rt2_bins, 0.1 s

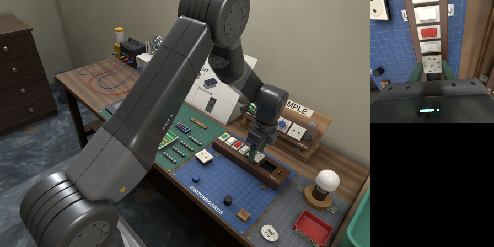R 652 -38 61, 0 0 -100, 100 1 0, 47. Base. Camera 28 -288 679, 56 54 -63, 71 -70 4

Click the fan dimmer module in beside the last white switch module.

0 128 128 124 128 128 128 172 128 128 128
